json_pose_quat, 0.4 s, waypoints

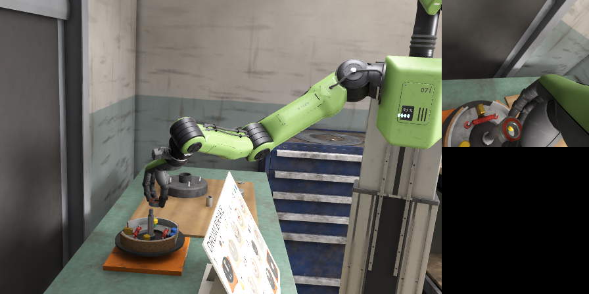R 435 -604 990, -2 -1 -100, -51 -86 2, 33, tips 15 23 124, 24 71 125, 6 70 125, -10 43 56. Base. Camera 1359 -100 1380, -92 -33 -22, -35 93 6
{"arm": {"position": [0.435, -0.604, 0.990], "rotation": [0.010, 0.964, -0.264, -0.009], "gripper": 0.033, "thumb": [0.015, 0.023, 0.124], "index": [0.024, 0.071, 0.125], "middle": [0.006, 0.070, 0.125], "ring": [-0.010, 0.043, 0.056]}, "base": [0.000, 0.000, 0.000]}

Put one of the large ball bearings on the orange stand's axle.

{"arm": {"position": [0.428, -0.622, 0.979], "rotation": [-0.006, 0.937, -0.349, -0.002], "gripper": 0.018, "thumb": [0.016, 0.033, 0.122], "index": [0.023, 0.066, 0.124], "middle": [0.006, 0.065, 0.123], "ring": [-0.010, 0.042, 0.056]}}
